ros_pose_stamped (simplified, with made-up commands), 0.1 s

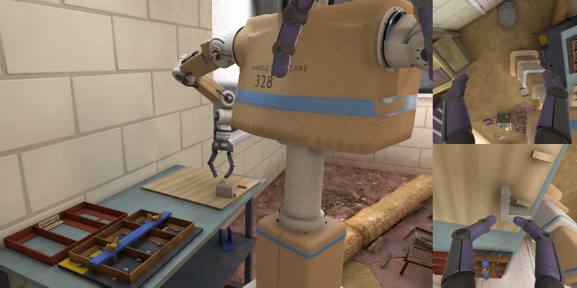R -111 -481 937, 18 10 -98, -47 88 0, 30, tips 0 -23 146, 0 23 147. L 424 329 1387, 0 0 -100, 0 -100 0, 126, tips 0 75 146, 0 -74 147. Base. Camera 703 485 1391, -61 -75 -25, -77 64 -1
right_pose: {position: {x: -0.1114, y: -0.4808, z: 0.9367}, orientation: {x: -0.241, y: 0.965, z: 0.026, w: 0.099}}
right_gripper: {position: 0.0297}
right_thumb: {thumb_x: 0.0000, thumb_y: -0.0233, thumb_z: 0.1462}
right_index: {index_x: 0.0000, index_y: 0.0230, index_z: 0.1467}
left_pose: {position: {x: 0.4244, y: 0.3289, z: 1.3872}, orientation: {x: -1.000, y: 0.000, z: -0.001, w: 0.001}}
left_gripper: {position: 0.1261}
left_thumb: {thumb_x: 0.0000, thumb_y: 0.0746, thumb_z: 0.1460}
left_index: {index_x: 0.0000, index_y: -0.0741, index_z: 0.1465}
base: {forward: 0.0000, left: 0.0000, turn_left: 0.000}

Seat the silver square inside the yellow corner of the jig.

right_pose: {position: {x: -0.1110, y: -0.4810, z: 0.9324}, orientation: {x: -0.241, y: 0.965, z: 0.026, w: 0.099}}
right_gripper: {position: 0.0298}
right_thumb: {thumb_x: 0.0000, thumb_y: -0.0232, thumb_z: 0.1465}
right_index: {index_x: 0.0000, index_y: 0.0226, index_z: 0.1467}
left_pose: {position: {x: 0.4244, y: 0.3288, z: 1.3872}, orientation: {x: -1.000, y: 0.000, z: 0.000, w: 0.001}}
base: {forward: 0.0001, left: 0.0001, turn_left: 0.000}
